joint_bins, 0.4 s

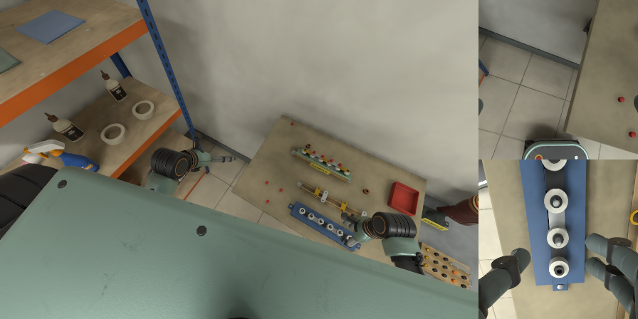R joints -25 32 112 28 -83 27, 297 -361 944, 3 -1 -100, 96 -26 3, 48, tips 0 -33 149, 12 32 149, -12 32 149. L joints -28 4 138 12 -72 96, 393 204 1095, 60 -17 -78, -2 -98 20, 126, tips 0 75 145, 12 -74 147, -12 -74 147. Torso joints 945. Base. Camera 112 18 1687, 44 13 -89, 29 -96 0

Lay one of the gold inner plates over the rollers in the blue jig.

128 128 128 128 128 128 255 128 107 125 128 150 125 128 149 125 128 128 128 128 128 128 255 128 128 128 128 128 128 128 128 128 128 128 128 128
